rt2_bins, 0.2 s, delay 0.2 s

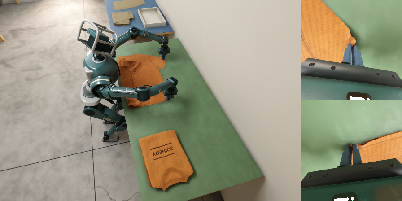R 549 -200 816, -6 -1 -100, -99 -13 6, 7. L 599 323 821, -1 0 -100, 99 11 0, 5. Base. Camera 249 -1042 1943, 11 59 -80, 99 -13 3

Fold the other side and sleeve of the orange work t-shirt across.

0 127 128 135 128 127 128 237 124 128 145 129 128 128 239 128 128 128
